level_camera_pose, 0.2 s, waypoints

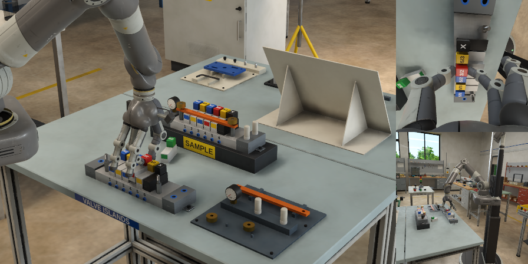R -166 839 1669, -3 100 -3, -64 -4 -76, 22, tips 0 -24 175, 30 95 176, 0 21 178, -30 96 176. Base. Camera 938, -1 42 91, 100 2 0
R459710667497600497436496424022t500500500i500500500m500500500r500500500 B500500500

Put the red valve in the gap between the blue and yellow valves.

R458713667497600498436497424007t500516494m500474488
